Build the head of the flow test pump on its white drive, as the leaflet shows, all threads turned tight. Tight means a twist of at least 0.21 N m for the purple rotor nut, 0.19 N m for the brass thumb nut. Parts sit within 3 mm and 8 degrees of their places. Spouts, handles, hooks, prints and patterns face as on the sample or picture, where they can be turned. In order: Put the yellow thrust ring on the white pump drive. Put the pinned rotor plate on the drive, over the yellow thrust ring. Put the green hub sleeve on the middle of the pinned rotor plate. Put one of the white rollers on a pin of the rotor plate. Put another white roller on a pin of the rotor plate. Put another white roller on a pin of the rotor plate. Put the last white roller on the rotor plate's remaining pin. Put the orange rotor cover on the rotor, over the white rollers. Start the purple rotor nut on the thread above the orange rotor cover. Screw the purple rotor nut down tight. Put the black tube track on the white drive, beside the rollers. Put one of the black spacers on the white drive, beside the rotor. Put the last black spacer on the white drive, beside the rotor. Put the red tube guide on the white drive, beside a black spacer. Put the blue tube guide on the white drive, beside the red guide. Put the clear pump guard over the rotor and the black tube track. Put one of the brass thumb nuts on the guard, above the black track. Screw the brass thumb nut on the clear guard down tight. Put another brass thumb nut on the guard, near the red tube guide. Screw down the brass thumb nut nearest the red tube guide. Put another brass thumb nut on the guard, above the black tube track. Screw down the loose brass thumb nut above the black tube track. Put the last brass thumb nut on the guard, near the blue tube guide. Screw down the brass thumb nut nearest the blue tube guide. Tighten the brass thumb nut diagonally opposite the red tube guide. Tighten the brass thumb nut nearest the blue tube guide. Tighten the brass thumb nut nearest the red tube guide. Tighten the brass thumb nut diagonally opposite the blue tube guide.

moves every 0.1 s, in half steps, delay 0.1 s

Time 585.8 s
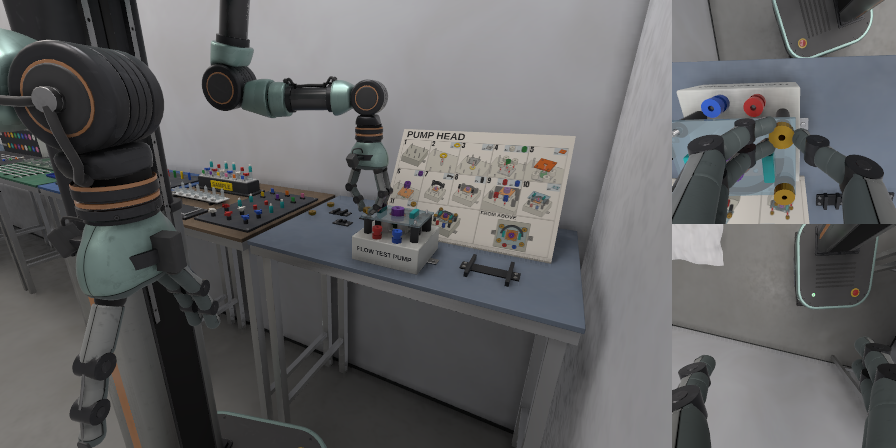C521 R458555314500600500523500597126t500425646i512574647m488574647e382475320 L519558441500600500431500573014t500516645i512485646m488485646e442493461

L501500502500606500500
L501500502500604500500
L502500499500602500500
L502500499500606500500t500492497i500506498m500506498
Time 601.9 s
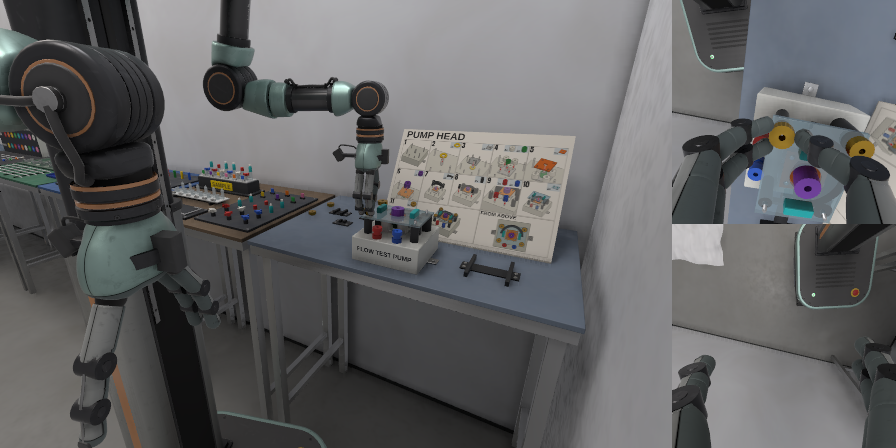C521 R458555314500600500523500597126t500425646i512574647m488574647e382475320 L519559441500600500520500598019t500519644i512482645m488482646e443493461

L497498499500398500500
L497498499500398500500
L497498499500398500500
L498500501500398500500t500505502i500502501m500503501
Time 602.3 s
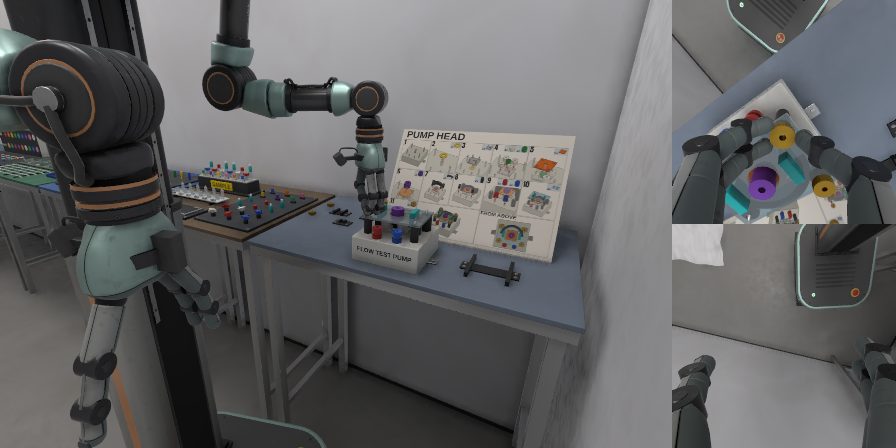C521 R458555314500600500523500597126t500425646i512574647m488574647e382475320 L519558441500600500447500585020t500519643i512482645m488482646e442493460

L499500498500398500500
L499500498500412500500i500503501m500499500
L498498501500486500500t500491498i500505498m500506497
L499498503500566500500t500479492i500513494m500515493
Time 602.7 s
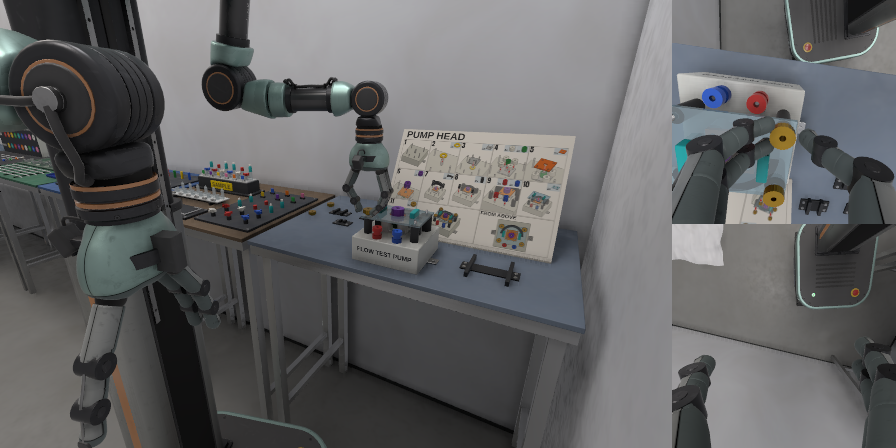C521 R458555314500600500523500597126t500425646i512574647m488574647e382475320 L519559440500600500407500537022t500523645i512484647m488483647e442493460

L499500503500604500500t500473487i500519491m500521491
L501500502500612500500t500480490i500516493m500517493
L501498502500612500500t500480491i500516493m500517493
L501498502500610500500m500518493
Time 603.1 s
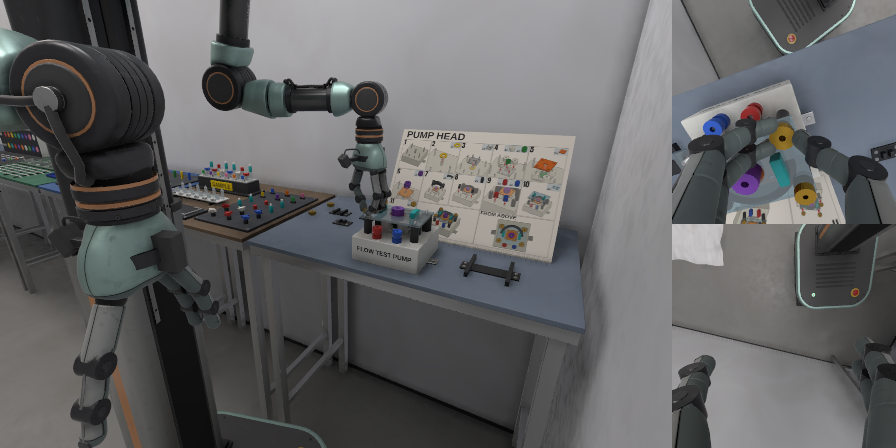C521 R458555314500600500523500597126t500425646i512574647m488574647e382475320 L519559440500600500458500591013t500516643i512487645m488486645e443493461

L501498502500610500500t500479491i500517493
L503498501500612500500t500484493i500513495m500514495
L503498501500610500500t500495498i500505499m500505499
L502498499500598500500t500501500i500499500m500499500
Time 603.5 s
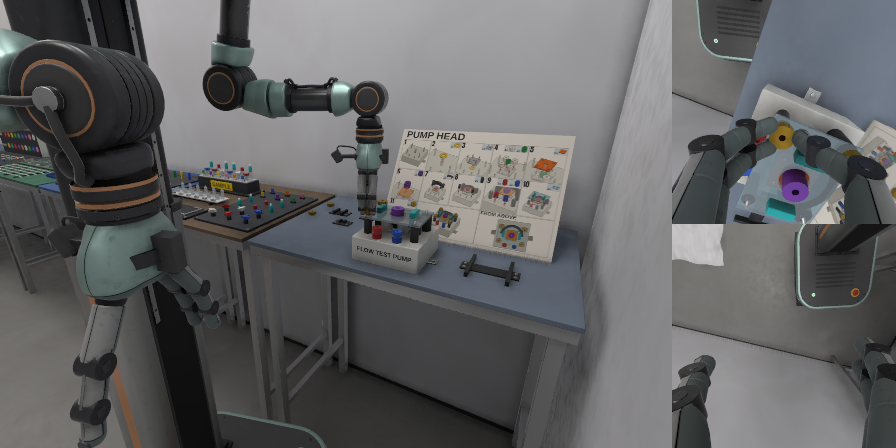C521 R458555314500600500523500597126t500425646i512574647m488574647e382475320 L519559441500600500538500593013t500516644i512486645m488486646e443493461

L500500500500520500500t500502500i500498500m500498500
L500500500500436500500m500498499
L498500501500396500500t500501499
L498500501500388500500
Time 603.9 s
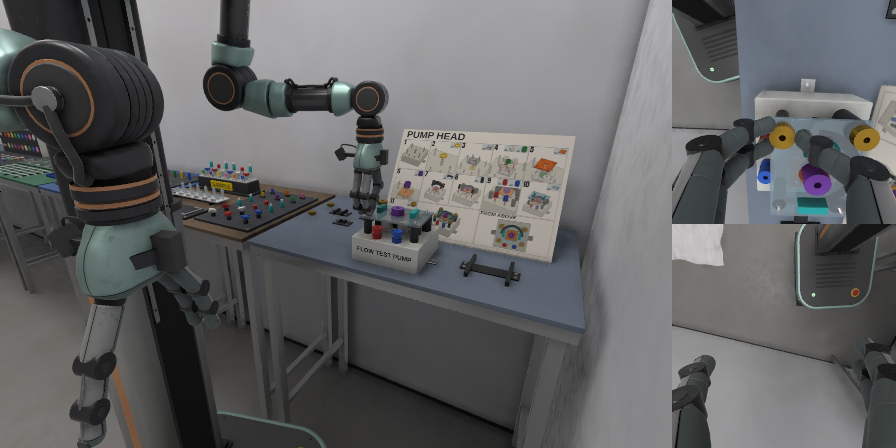C521 R458555314500600500523500597126t500425646i512574647m488574647e382475320 L519559441500600500535500594018t500519644i512484646m488483646e443493461

L498500501500386500500i500500499
L498500501500386500500
L498498501500388500500t500499500
L497498499500388500500t500501502i500497501m500501501
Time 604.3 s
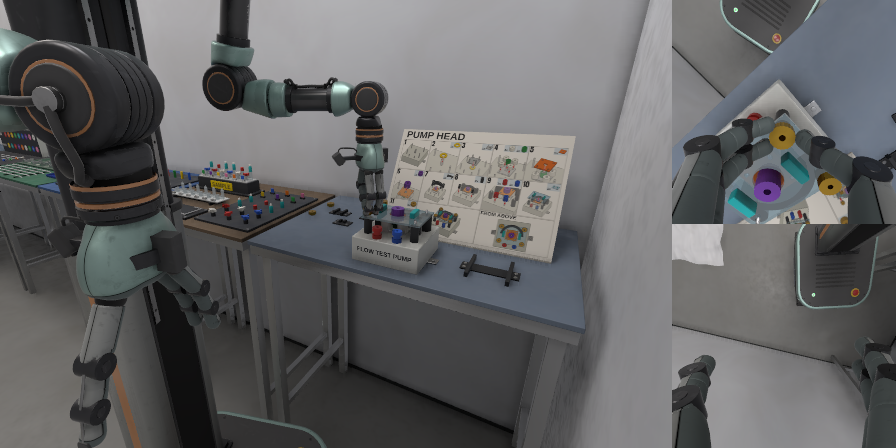C521 R458555314500600500523500597126t500425646i512574647m488574647e382475320 L519559441500600500453500588019t500519643i512483645m488483645e443493461

L497500499500390500500t500505502m500502501
L497500499500404500500t500499500i500501500m500502500
L500500500500480500500t500486495i500512497m500511496
L501498502500562500500t500475489i500520493m500519492
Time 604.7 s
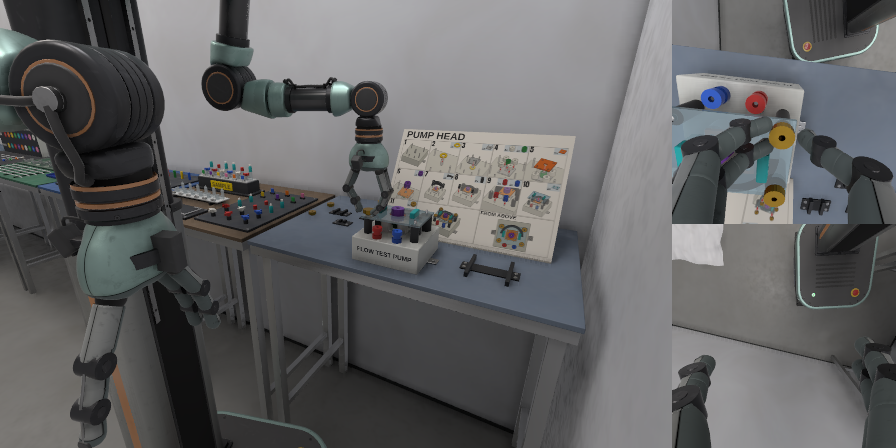C521 R458555314500600500523500597126t500425646i512574647m488574647e382475320 L519559440500600500407500537020t500520644i512482646m488483646e442493460

L499498503500604500500i500518493
L501498502500612500500t500480491i500516494
L501498502500610500500m500517493
L501498502500612500500t500480491
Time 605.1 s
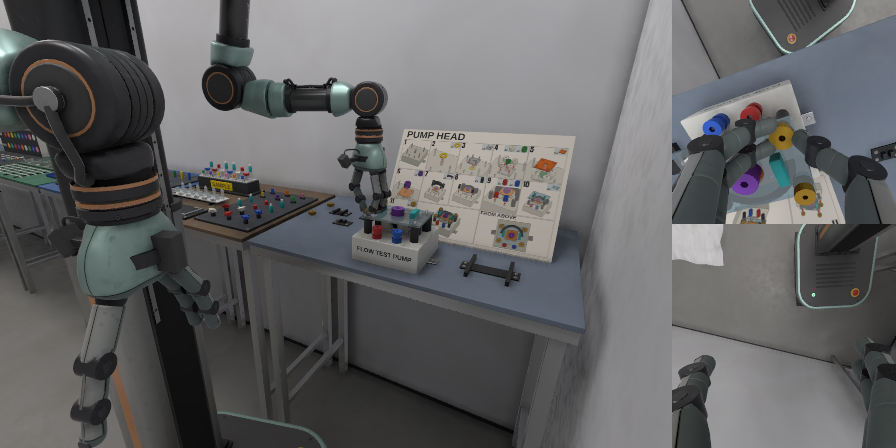C521 R458555314500600500523500597126t500425646i512574647m488574647e382475320 L519559441500600500457500590013t500516643i512486645m488486645e442493461

L503498501500614500500t500479490i500517493m500518493
L503498501500610500500t500483492i500514494m500514494
L502498499500612500500t500494498i500505499m500505499
L502498499500596500500t500501500i500499500m500499500
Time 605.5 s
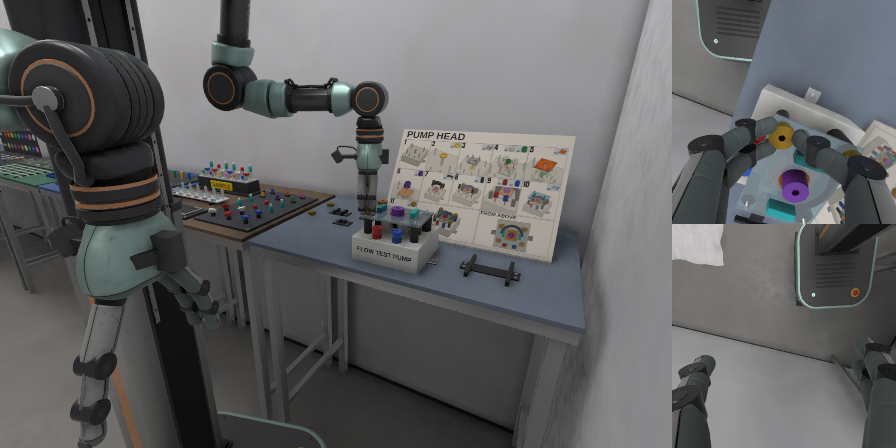C521 R458555314500600500523500597126t500425646i512574647m488574647e382475320 L519559441500600500538500592013t500516643i512486645m488486646e443493461

L500498500500518500500t500502500i500498500m500498500
L500500500500436500500t500502500i500498500
L498500501500398500500
L498498501502388499500m500500499
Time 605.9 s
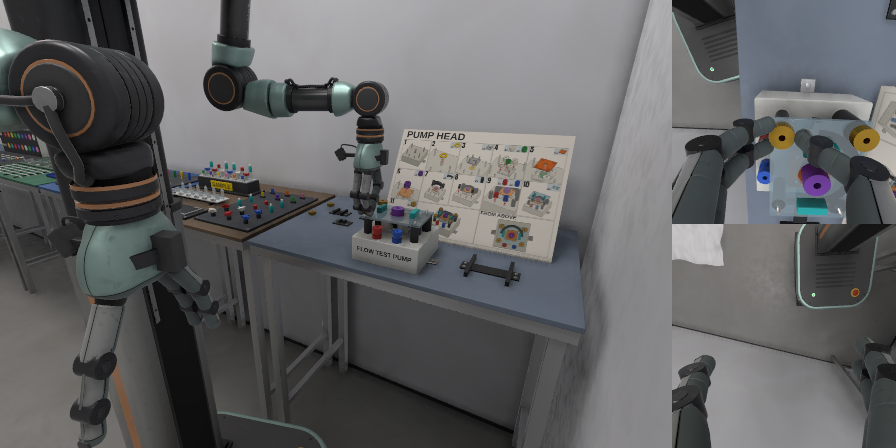C521 R458555314500600500523500597126t500425646i512574647m488574647e382475320 L519559441500600500534500594019t500519644i512483646m488483646e443493461

L498498501500388500500i500500499m500500499
L497500499500388500500t500499499
L498500501500390500500t500498499
L497500499500386500500t500504501i500497501m500501501
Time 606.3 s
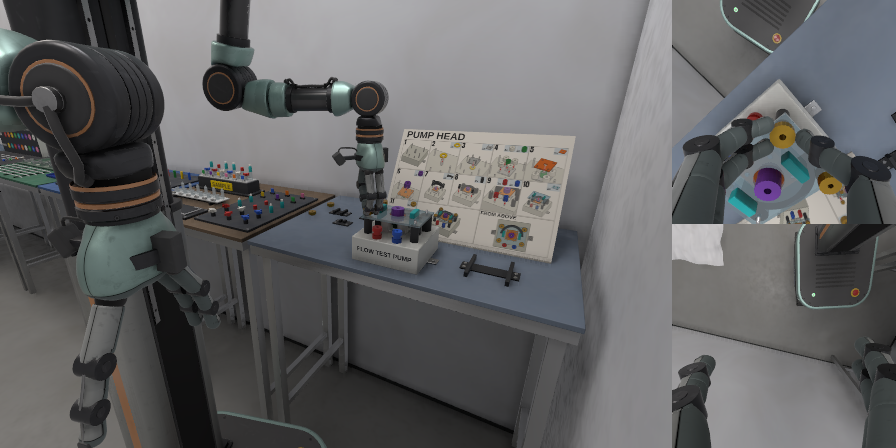C521 R458555314500600500523500597126t500425646i512574647m488574647e382475320 L519559440500600500454500589019t500519644i512483645m488483645e443493460

L497500499500388500500t500504502m500497502
L497500499500406500500t500493499i500505499m500505499
L498498501500480500500t500480493i500515495m500514495
L501498502500564500500t500472486i500522491m500521490
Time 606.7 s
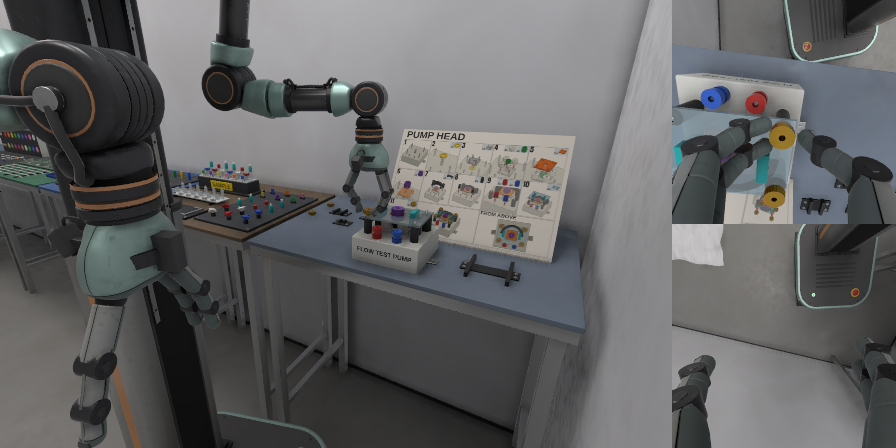C521 R458555314500600500523500597126t500425646i512574647m488574647e382475320 L519559440500600500407500538018t500518644i512483645m488483646e442493460

L501498502500602500500t500477488m500520491
L501498502500612500500t500476487i500520492m500520491
L503498501500612500500t500476488i500519492m500520492
L503498501500612500500
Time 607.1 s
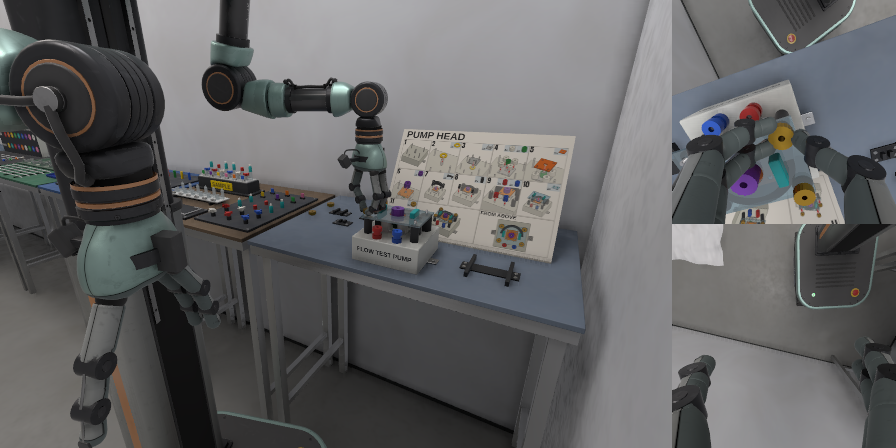C521 R458555314500600500523500597126t500425646i512574647m488574647e382475320 L519559441500600500458500591013t500515643i512486645m488485645e442493460

L503498501500610500500
L502498499500610500500t500482492i500514495m500515494
L502498499500612500500t500494497i500505498m500505498
L502498499500598500500t500501500i500499500m500499500
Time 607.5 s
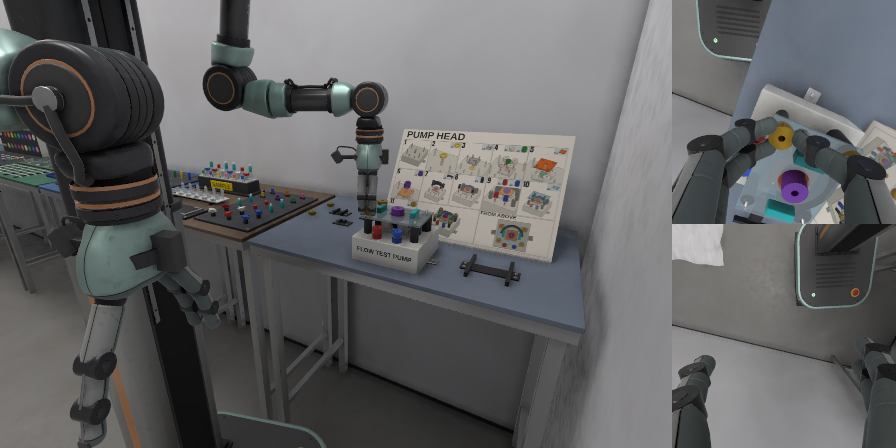C521 R458555314500600500523500597126t500425646i512574647m488574647e382475320 L519559441500600500538500593013t500516644i512486645m488486645e443493461

L500498500500520500500t500502500i500498500m500498500
L500498500500436500500i500498500m500498500
L498500501500396500500
L498500501500388500500
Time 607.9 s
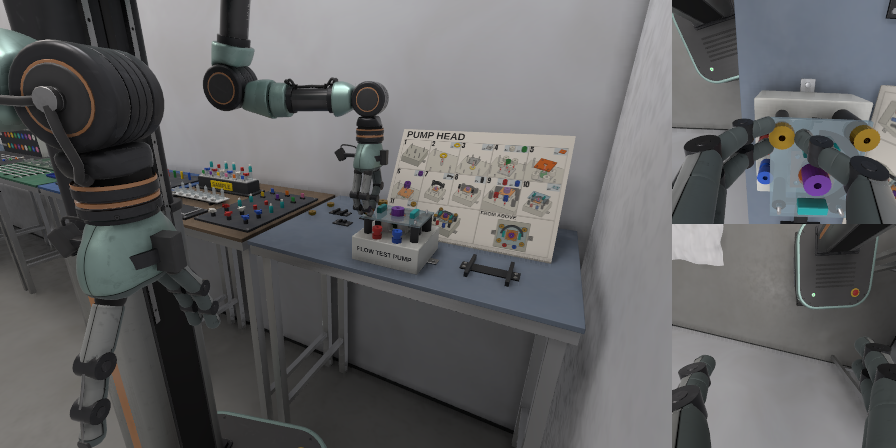C521 R458555314500600500523500597126t500425646i512574647m488574647e382475320 L519559441500600500535500594019t500519644i512483646m488483646e443493461

L497500502500386500500
L497498499500388500500
L497498499500390500500
L497500499500390500500t500503502i500498501m500502501
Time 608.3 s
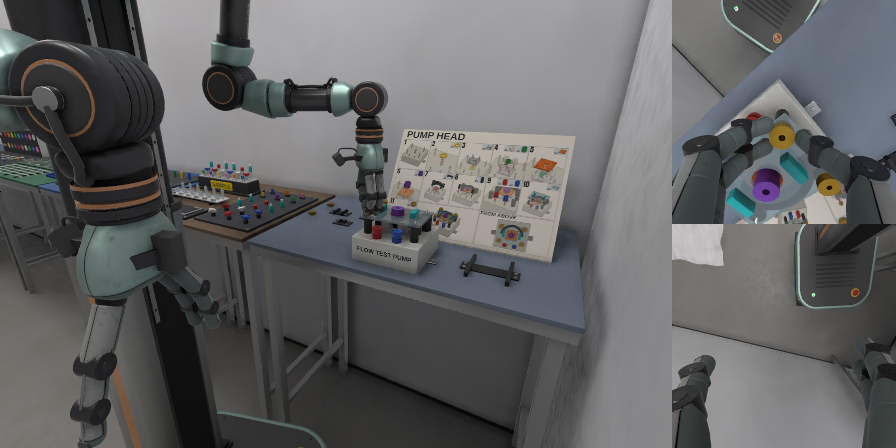C521 R458555314500600500523500597126t500425646i512574647m488574647e382475320 L519559440500600500453500588019t500519644i512482645m488482646e442493461

L497500499500390500500t500497500i500502500m500503500
L500500500500404500500t500486495i500511497m500511496
L500498500500480500500t500475488i500519493m500519492
L501498502500564500500i500518493m500518492
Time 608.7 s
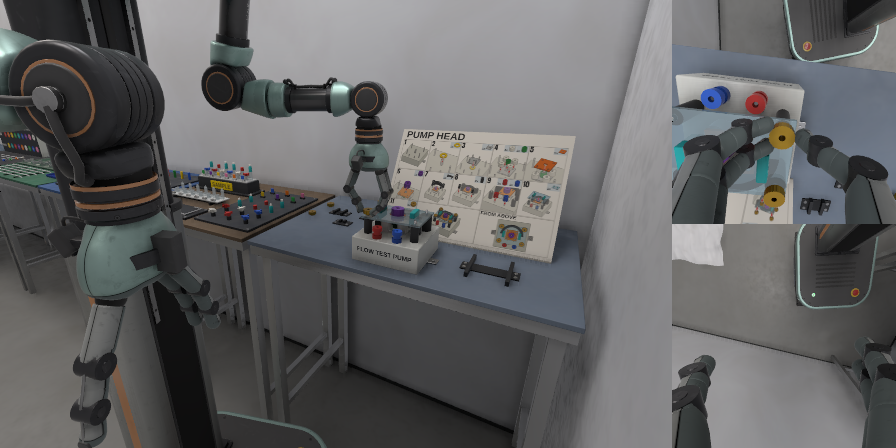C521 R458555314500600500523500597126t500425646i512574647m488574647e382475320 L519559440500600500407500537015t500517644i512484645m488485646e442493460

L501498502500604500500
L501498502500612500500i500515494m500516493
L501498502500612500500i500515493
L503498501500614500500i500516493
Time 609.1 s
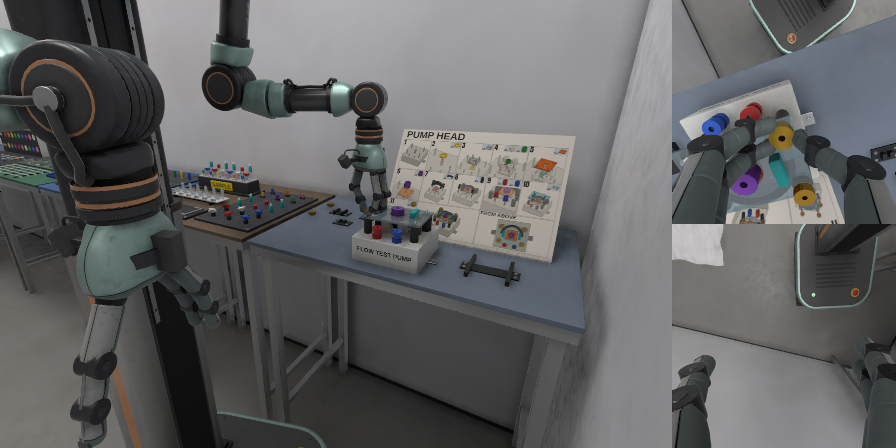C521 R458555314500600500523500597126t500425646i512574647m488574647e382475320 L519559441500600500457500590013t500516644i512486645m488486645e442493461

L503498501500612500500
L502498499500606500500t500483492i500512495m500513495
L502498499500592500500t500494498i500504499m500505499
L502498499500568500500t500501500i500499500m500499500
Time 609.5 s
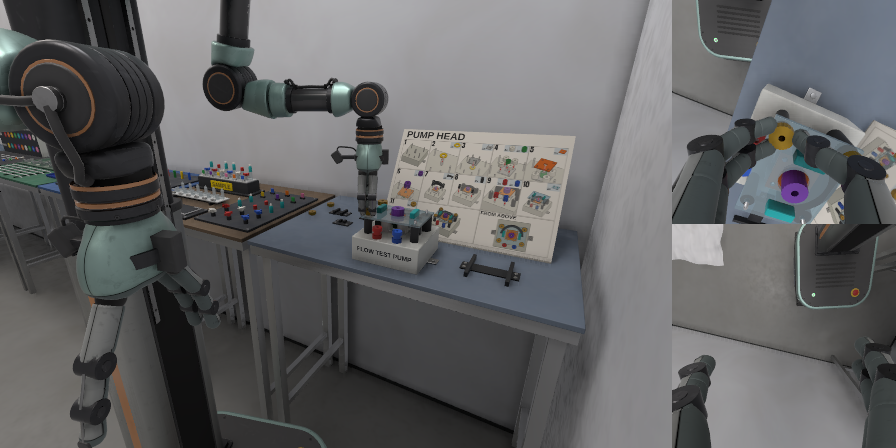C521 R458555314500600500523500597126t500425646i512574647m488574647e382475320 L519559441500600500535500594013t500516644i512485645m488486645e443493461

L500498500500538500500t500502500i500498500m500498500
L500498500500514500500t500502500i500498500m500498500
hold
Lm500499500
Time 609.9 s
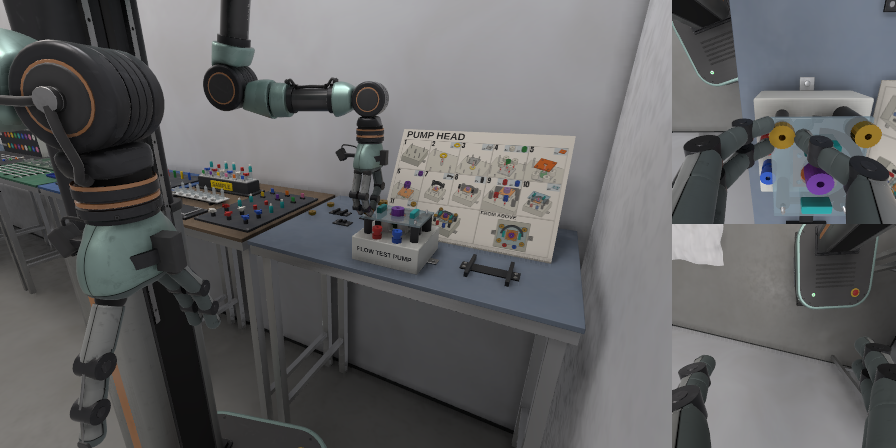C521 R458555314500600500523500597126t500425646i512574647m488574647e382475320 L519559440500600500557500582019t500519644i512483646m488483646e443493461

L498500501500492500500
L498500501500458500500
L498500501500420500500
L498498501500402500500
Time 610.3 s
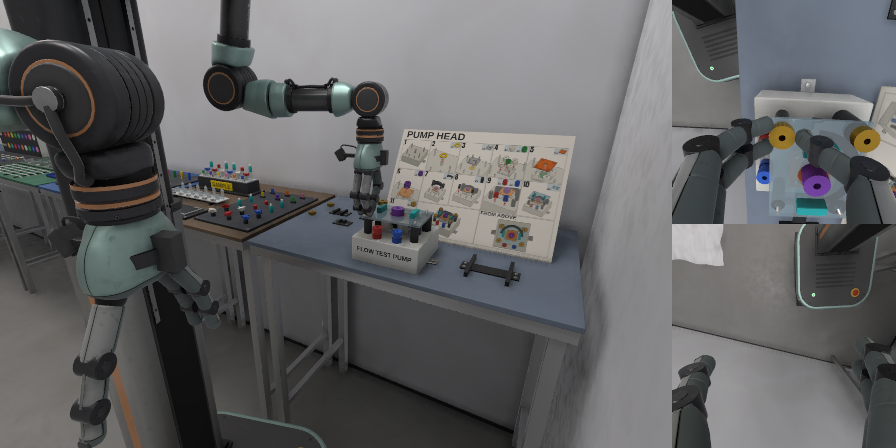C521 R458555314500600500523500597126t500425646i512574647m488574647e382475320 L519559441500600500538500593020t500519644i512482646m488482646e443493461

L498498501500398500500
L497500499501398502500
L497500499500400500500i500499500m500499500
L498498501500398500500
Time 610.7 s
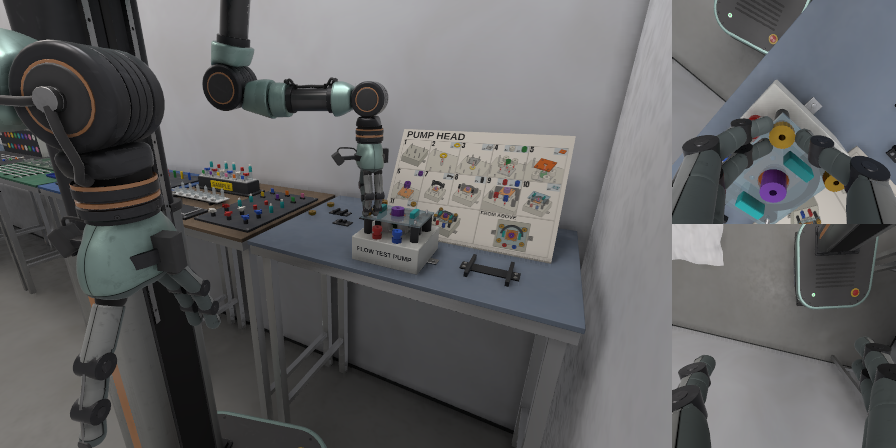C521 R458555314500600500523500597126t500425646i512574647m488574647e382475320 L519559440500600500464500593020t500519644i512482646m488482646e443493460

L498498501500400500500t500503501i500502501m500503501
L499500498500400500500i500503501
L499500498500412500500
L500500500500486500500t500490497i500506497m500506497
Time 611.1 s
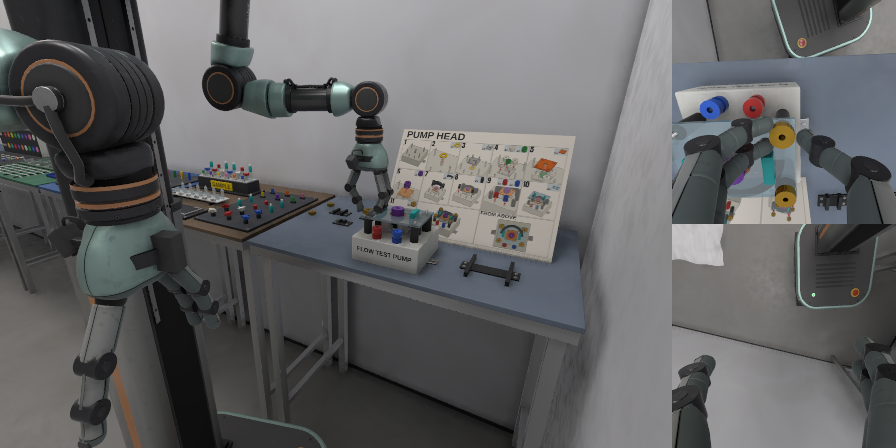C521 R458555314500600500523500597126t500425646i512574647m488574647e382475320 L519559440500600500410500544021t500522645i512483647m488483647e442493460

L499500503500568500500t500479492i500514494m500515494
L499498503500604500500t500472486i500520490m500521490
L501498502500612500500t500480491i500515494m500516493
L501498502500610500500t500480491i500516494m500518493
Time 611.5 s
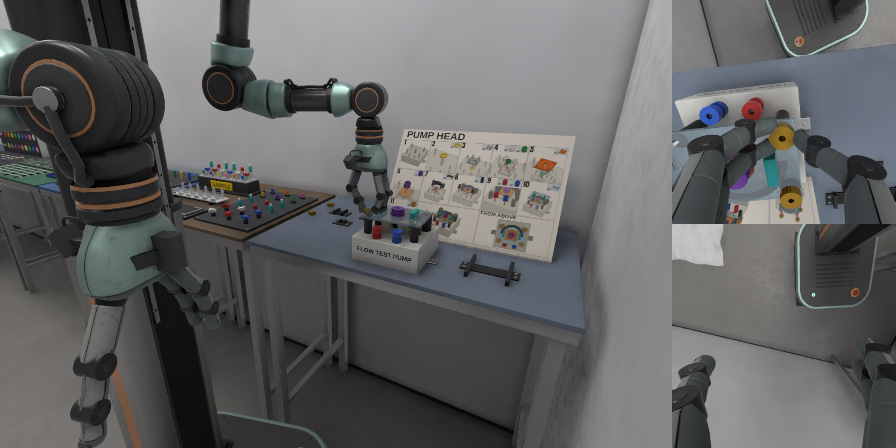C521 R458555314500600500523500597126t500425646i512574647m488574647e382475320 L519559440500600500439500579013t500516644i512486645m488486646e443493460

L501496502500612500500t500481491m500517493
L503498501500610500500t500480490m500518492
L503498501500610500500t500485493i500512495m500514494
L502498499500610500500t500495498i500504498m500505498
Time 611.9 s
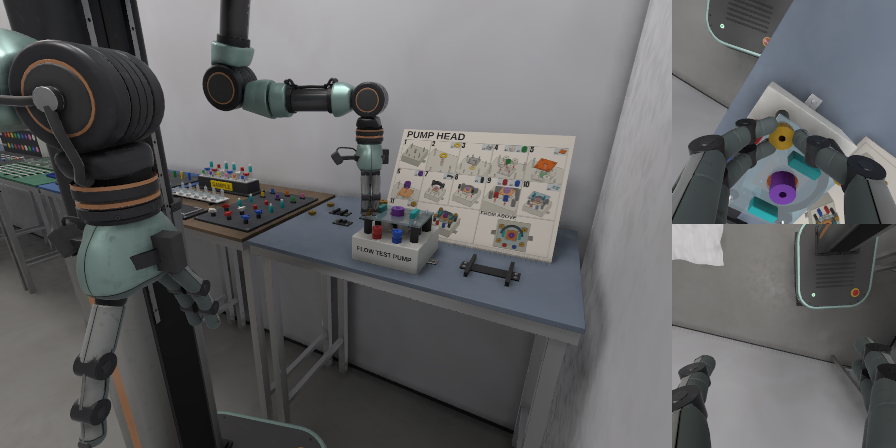C521 R458555314500600500523500597126t500425646i512574647m488574647e382475320 L519559441500600500518500598013t500516644i512486645m488486646e443493461

L502498499500596500500t500501500i500499500m500499500
L500498500500520500500t500502500i500498500m500498500
L500498500500436500500t500502500i500497500m500497500
L498498501500398500500
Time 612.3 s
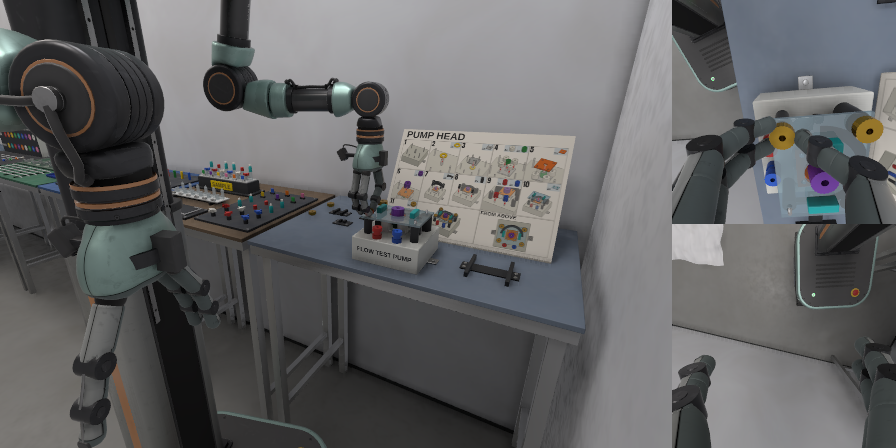C521 R458555314500600500523500597126t500425646i512574647m488574647e382475320 L519559441500600500552500585018t500519644i512484646m488483646e443493461

L498498501500388500500t500501500
L497500502500388500500
L498500501500390500500i500499500m500498500
L497500499500388500500i500498500m500497500
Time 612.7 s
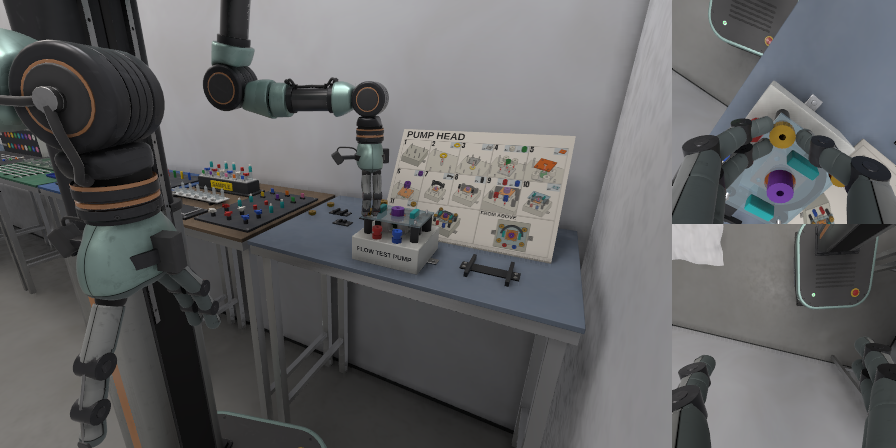C521 R458555314500600500523500597126t500425646i512574647m488574647e382475320 L519559441500600500473500596021t500520644i512482646m488482646e443493461

L497500499500388500500t500499501i500502501m500503500
L497500499500390500500t500498501i500503501
L499498498500404500500t500497501
L500498500500480500500t500501500i500501500m500499500
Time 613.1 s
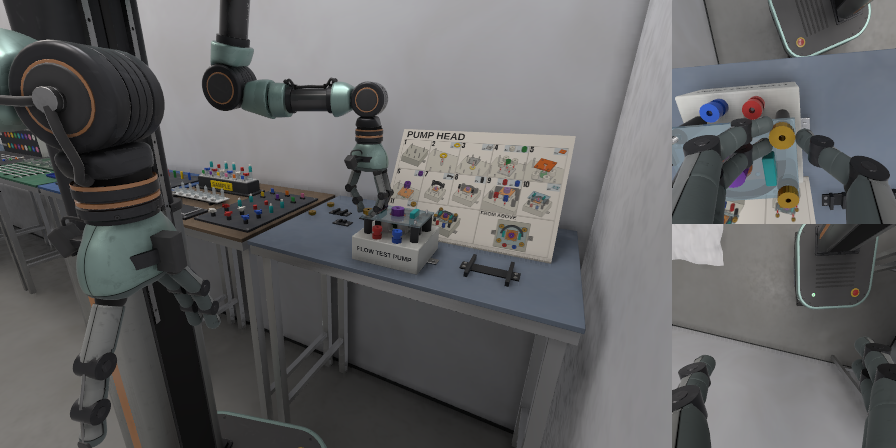C521 R458555314500600500523500597126t500425646i512574647m488574647e382475320 L519559440500600500411500546019t500519645i512483647m488483646e442493460

L499500503500562500500t500491496i500507497m500507497
L499500503500602500500t500480491i500515494m500515494
L501500502500610500500t500476488i500519492m500519492
L501498502500612500500i500518492
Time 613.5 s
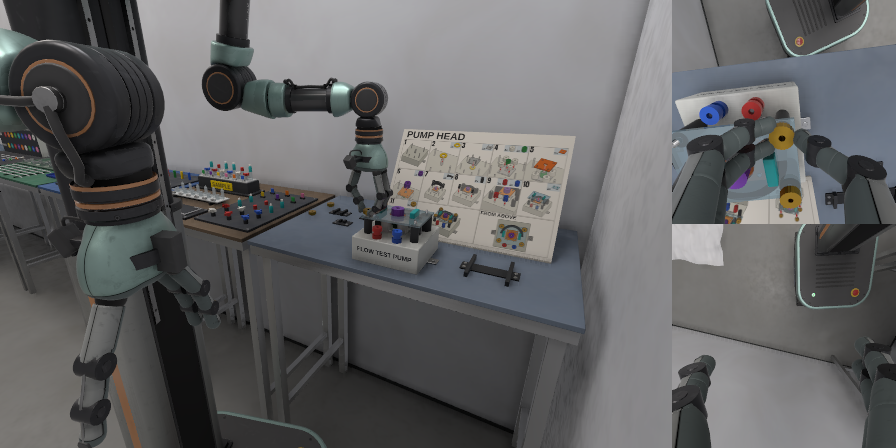C521 R458555314500600500523500597126t500425646i512574647m488574647e382475320 L519559441500600500439500579013t500516644i512485646m488485645e442493461

L503498501500614500500t500478489m500518493
L503498501500612500500i500517493
L502498499500612500500t500484493i500513495m500513495
L502498499500612500500t500494498i500504499m500504499
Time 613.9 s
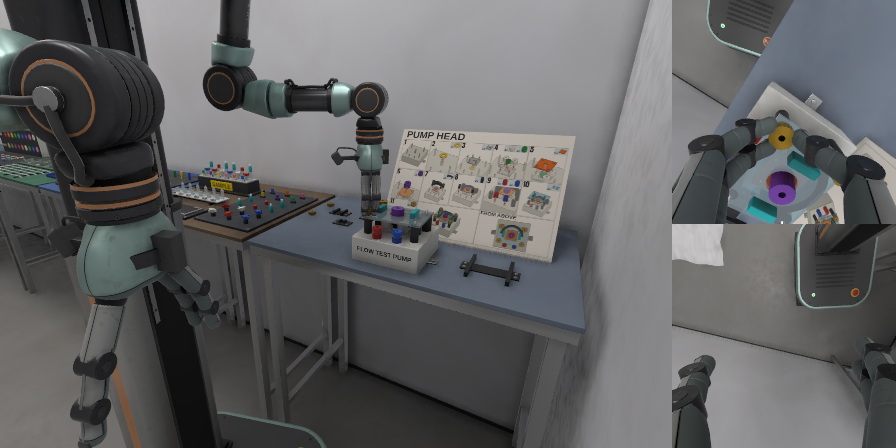C521 R458555314500600500523500597126t500425646i512574647m488574647e382475320 L519559441500600500518500598013t500515644i512486646m488486645e443493461

L502498499500598500500t500501500i500499500m500499500
L500498500500520500500t500502500i500498500m500498500
L498498501500436500500t500502500i500497500m500497500
L498498501500396500500
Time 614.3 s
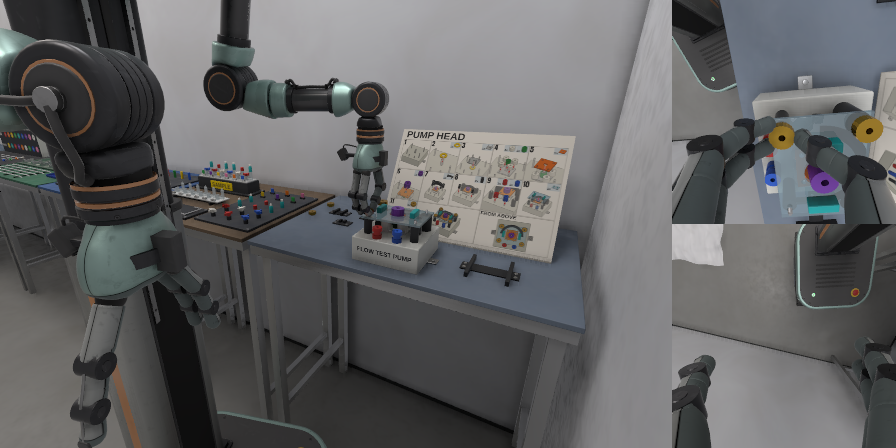C521 R458555314500600500523500597126t500425646i512574647m488574647e382475320 L519559441500600500553500585018t500518644i512484646m488483646e443493461

L498500501500388500500t500501499
L498500501500390500500
L497500499500388500500i500499500
L497500499500386500500t500501501i500498500m500499500
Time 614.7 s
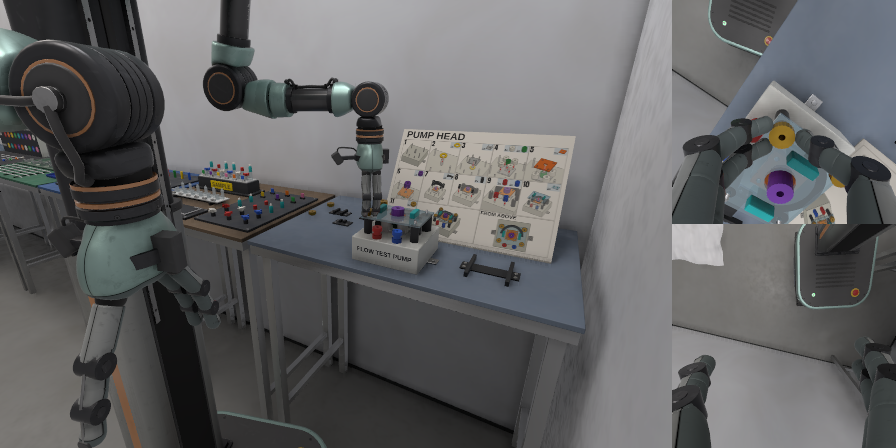C521 R458555314500600500523500597126t500425646i512574647m488574647e382475320 L519559441500600500473500596021t500519644i512482646m488482646e443493461

L497500499500390500500t500500502i500503501m500503501
L497498499500388500500t500504502
L498498501500402500500i500504500m500504500
L498500501500478500500t500489496i500508497m500508497
